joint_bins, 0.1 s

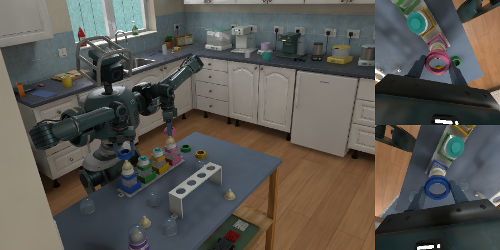R joints 119 46 -93 135 -64 89 -44, 280 -140 191, 1 0 -100, 74 67 0, 58. L joints 136 45 -111 136 121 -78 124, 280 146 188, 1 1 -100, -67 74 0, 57. Torso joints 373. Base. Camera 1285 -835 867, -61 67 -42, 76 65 -6

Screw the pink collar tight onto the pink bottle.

128 128 128 128 128 128 128 125 128 128 128 128 128 128 128 124 128 128 128 128
